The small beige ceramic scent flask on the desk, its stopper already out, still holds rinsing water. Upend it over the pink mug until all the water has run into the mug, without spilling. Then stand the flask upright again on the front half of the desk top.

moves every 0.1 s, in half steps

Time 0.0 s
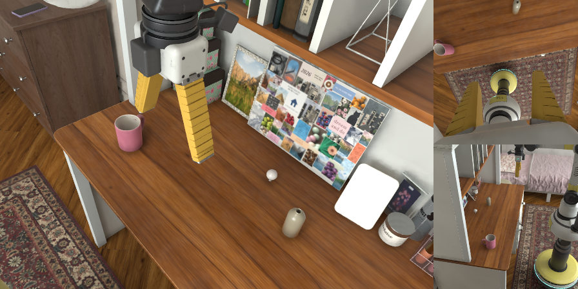C545 R491588343500600500568500427111e392513293

hold
R500506500
R500520500e500518500
R500536500e500536500
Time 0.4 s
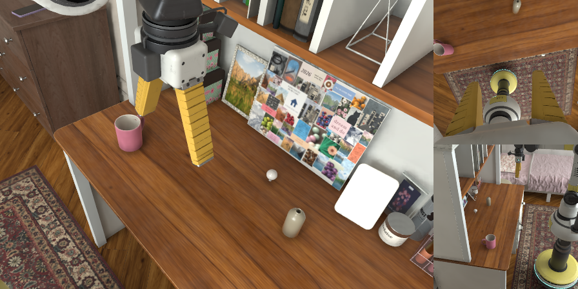C545 R491590343500600500568500427111e393514293

R500550500e500548500
R500552500e500546500
R500550500e500546500
R500540500e500546500
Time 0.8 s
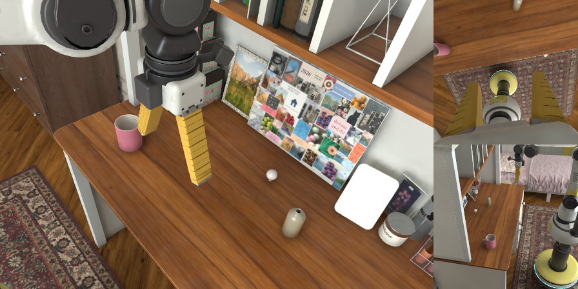C545 R491601343500600500568500427111e393524293

R500522500e499536498
hold
hold
hold
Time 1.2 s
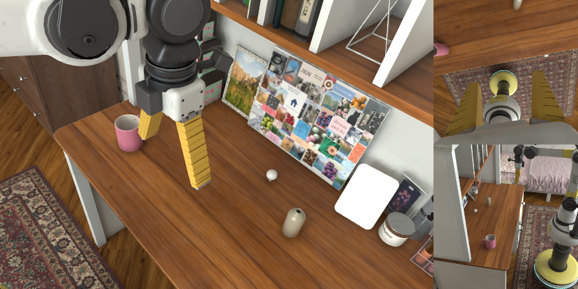C545 R491603343500600500568500427111e392529293

hold
R503502500
R514506505504502495500
R530514510509504488500
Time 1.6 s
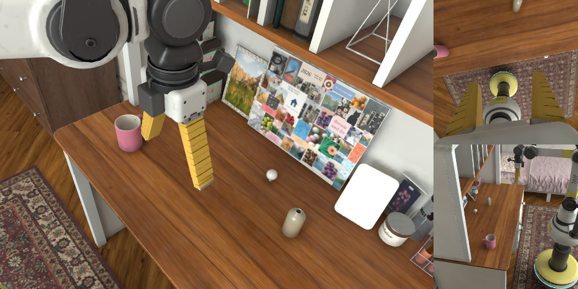C545 R493604344502600502567500426111e393529293

R551530517513506480500
R570546522517508472500
R581560527519510468500
R583568527520510467500
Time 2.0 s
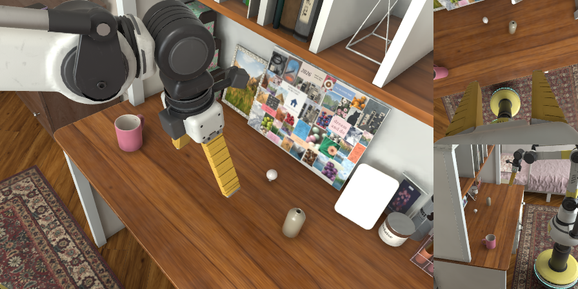C545 R507614349520597512563497422111e395529294

R582574526521510469500
R579578525520510470500
R577580522520510470500
R575582523519510468500
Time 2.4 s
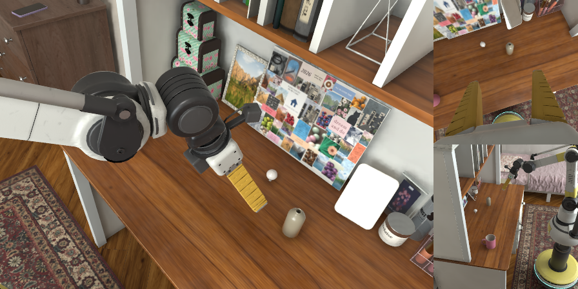C545 R523630354541588524556496418111e403530298

R573586523517508469500
R570584522518508471500
R570588522520510470500
R569588521520510470500
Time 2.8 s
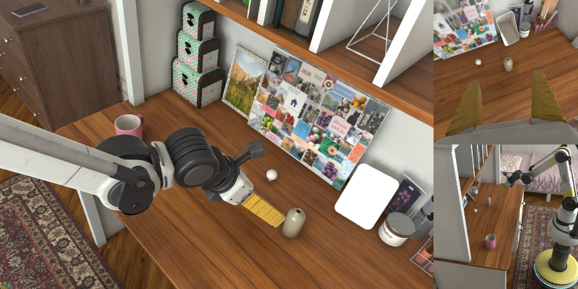C545 R536645358558576530551496414111e420535304

R564586522520510470500
R561580521520510470500
R555570519518510471500
R546558518518508474500
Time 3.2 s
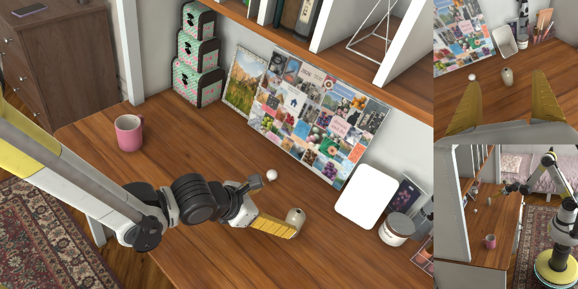C545 R549662363574557535544498410111e441548314

R531542511513506480500
R520526507509506486500
R510512503
hold
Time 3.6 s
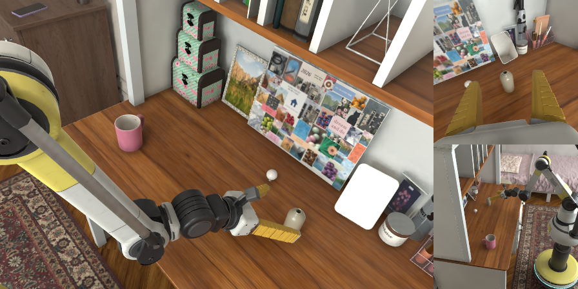C545 R554668365582545536540500409111e450558319

hold
hold
R512516509
R525534516500500500487
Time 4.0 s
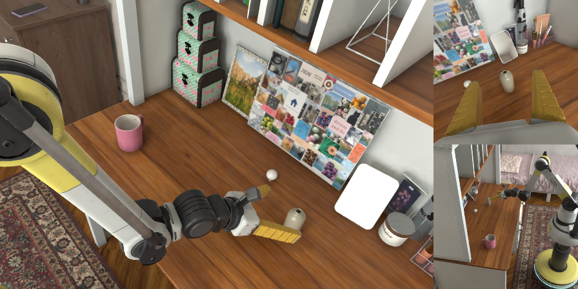C545 R555670365581546536540500409111e451559319

R542558526
R555574529500498500471
R556574528
R550564522500500500485
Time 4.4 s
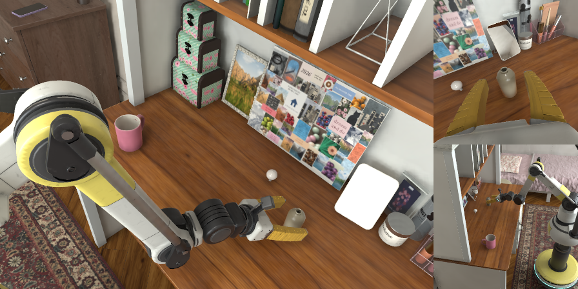C545 R566684371581545537541500409078e461572324

R534546515
R523532510
R512518506
hold
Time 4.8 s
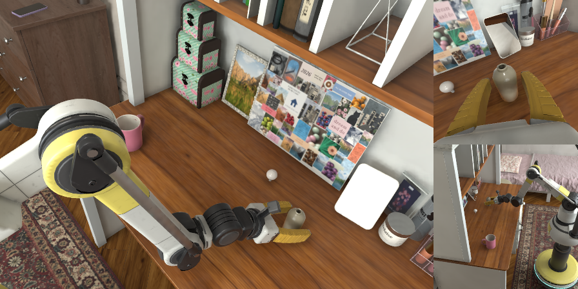C545 R570690373582545536541500409071e465581326

R500500500
R500500500498500501460
R500500500500500500460
R500500500500500500460
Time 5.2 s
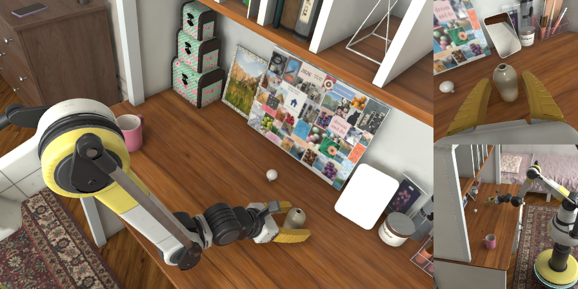C545 R570690373581545536541500409071e465580326

hold
R500500500500500500460
R500500500500500500460
R500498500500500500490
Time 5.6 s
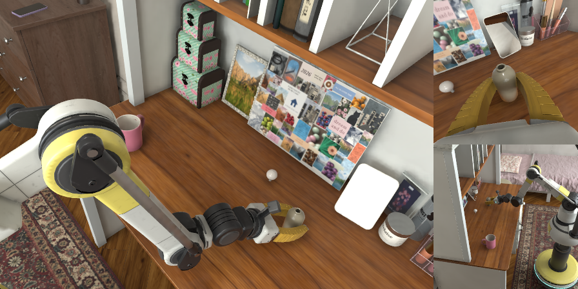C545 R570690373581545536541500409042e465581326

R500498500500500500490
R500500500500500500490
R500500500
hold
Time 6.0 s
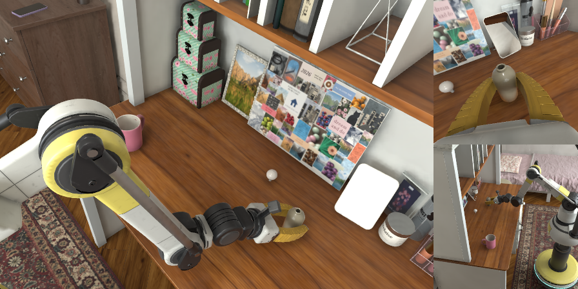C545 R570690373581545536541500409042e465581326

hold
hold
hold
R492486503
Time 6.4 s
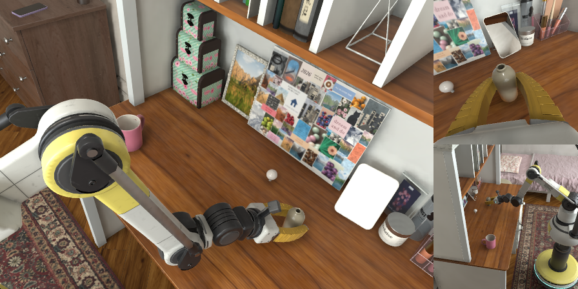C545 R570690373581545536541500409042e465581326

R482470509
R463454518
R445444527
R427442536
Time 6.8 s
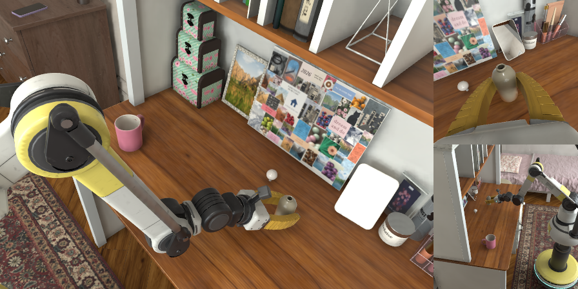C545 R561680377581546536541500409042e459572327

R414446543
R405454547500502500500
R401462548
R399468549500504500500
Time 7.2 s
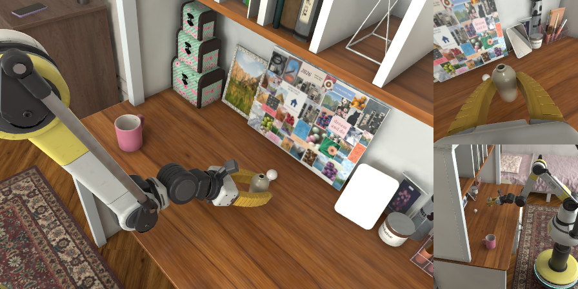C545 R542671386582546535539500408042e447561331

R399472549
R399478549500504500500
R400482551499504498500
R400484551492504496500
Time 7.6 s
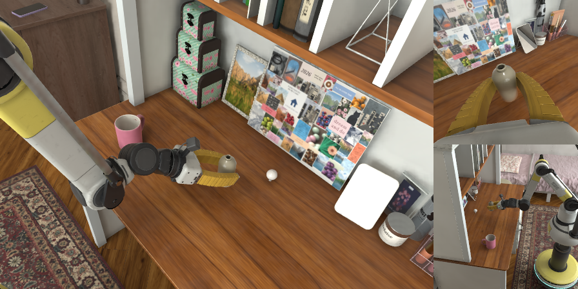C545 R521667396583545532537498407042e434555338

R399484549485504494500
R399488549480506493500
R398490550474506492500
R399492549471506492500
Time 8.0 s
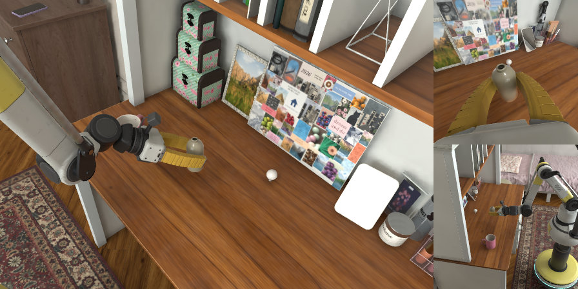C545 R500664406587544522532482407042e420553346

R399494549471506492500
R398496550470506490500
R399498549468506491500
R399498549467504493500
